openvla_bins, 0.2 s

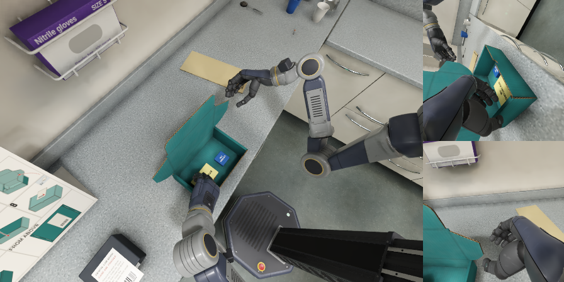R 77 -143 634, -55 68 48, -64 -71 28, 35, tips 15 22 124, 21 72 125, 4 72 125, -12 73 122, -27 75 109. L -42 159 591, -44 8 90, -59 72 -35, 27, tips 15 -26 124, 21 -68 125, 4 -68 125, -13 -69 122, -27 -71 109. Base. Camera 694, 6 -40 -91

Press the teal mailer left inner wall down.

128 128 128 128 128 128 94 128 128 128 128 128 128 128 128 128 128 128 128 128 128 128 127 134 142 128 128 128 44 129 120 126 127 132 127 128 130 127 128 131 127 128 131 128 128 128 128
